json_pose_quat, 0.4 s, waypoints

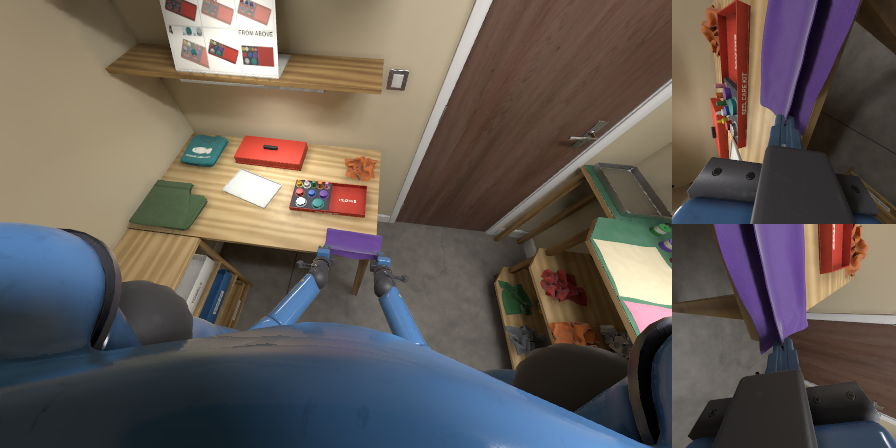R 493 -129 29, 79 0 -61, 61 0 79, 2. L 496 106 29, 79 0 -61, -61 0 -79, 2. Base. Camera 97 9 936, 50 7 -86, 14 -99 0
{"right": {"position": [0.493, -0.129, 0.029], "rotation": [0.311, 0.634, 0.636, 0.311], "gripper": 0.002}, "left": {"position": [0.496, 0.106, 0.029], "rotation": [0.314, -0.634, 0.634, -0.311], "gripper": 0.002}, "base": [0.000, 0.000, 0.000]}

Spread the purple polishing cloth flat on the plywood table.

{"right": {"position": [0.489, -0.128, 0.021], "rotation": [0.324, 0.627, 0.630, 0.324], "gripper": 0.000}, "left": {"position": [0.491, 0.106, 0.021], "rotation": [0.325, -0.629, 0.628, -0.325], "gripper": 0.000}}
